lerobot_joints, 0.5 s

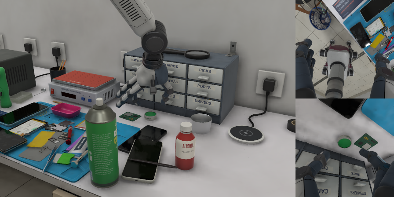R joints 108 24 -36 80 -96 34 -3, 516 -607 68, 33 -6 -94, 18 98 0, 63, tips 0 -41 145, 23 103 129, 0 39 147, -23 103 129. L joints 117 1 64 78 120 72 -23, 529 -49 284, 0 0 -100, 0 -100 0, 126, tips 0 76 145, 23 -74 147, 0 -74 147, -23 -74 147. Torso joints 238. Camera -356 -352 453, 89 -25 -38, -27 -96 0
{"right_j1.pos": 107.9, "right_j2.pos": 23.6, "right_j3.pos": -35.5, "right_j4.pos": 79.6, "right_j5.pos": -96.2, "right_j6.pos": 34.0, "right_j7.pos": -2.8, "right_grip.pos": 50, "right_thumb_x.pos": 0.0, "right_thumb_y.pos": -41.4, "right_thumb_z.pos": 145.3, "right_index_x.pos": 23.0, "right_index_y.pos": 102.5, "right_index_z.pos": 128.8, "right_middle_x.pos": 0.0, "right_middle_y.pos": 39.2, "right_middle_z.pos": 146.8, "right_ring_x.pos": -23.0, "right_ring_y.pos": 102.5, "right_ring_z.pos": 128.8, "left_j1.pos": 116.8, "left_j2.pos": 1.5, "left_j3.pos": 64.0, "left_j4.pos": 78.4, "left_j5.pos": 119.9, "left_j6.pos": 72.4, "left_j7.pos": -23.4, "left_grip.pos": 100, "left_thumb_x.pos": 0.0, "left_thumb_y.pos": 75.7, "left_thumb_z.pos": 144.9, "left_index_x.pos": 23.0, "left_index_y.pos": -74.1, "left_index_z.pos": 146.5, "left_middle_x.pos": 0.0, "left_middle_y.pos": -74.1, "left_middle_z.pos": 146.5, "left_ring_x.pos": -23.0, "left_ring_y.pos": -74.1, "left_ring_z.pos": 146.5, "t1.pos": 238.0}

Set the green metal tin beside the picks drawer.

{"right_j1.pos": 106.6, "right_j2.pos": 24.1, "right_j3.pos": -34.8, "right_j4.pos": 78.1, "right_j5.pos": -95.5, "right_j6.pos": 33.6, "right_j7.pos": -2.9, "right_grip.pos": 50, "right_thumb_x.pos": 0.0, "right_thumb_y.pos": -40.7, "right_thumb_z.pos": 145.3, "right_index_x.pos": 23.0, "right_index_y.pos": 102.6, "right_index_z.pos": 128.7, "right_middle_x.pos": 0.0, "right_middle_y.pos": 39.7, "right_middle_z.pos": 146.8, "right_ring_x.pos": -23.0, "right_ring_y.pos": 102.6, "right_ring_z.pos": 128.7, "left_j1.pos": 116.8, "left_j2.pos": 1.5, "left_j3.pos": 64.0, "left_j4.pos": 78.3, "left_j5.pos": 120.0, "left_j6.pos": 72.5, "left_j7.pos": -23.4, "left_grip.pos": 100, "left_thumb_x.pos": 0.0, "left_thumb_y.pos": 75.7, "left_thumb_z.pos": 144.9, "left_index_x.pos": 23.0, "left_index_y.pos": -74.1, "left_index_z.pos": 146.5, "left_middle_x.pos": 0.0, "left_middle_y.pos": -74.1, "left_middle_z.pos": 146.5, "left_ring_x.pos": -23.0, "left_ring_y.pos": -74.1, "left_ring_z.pos": 146.5, "t1.pos": 238.1}
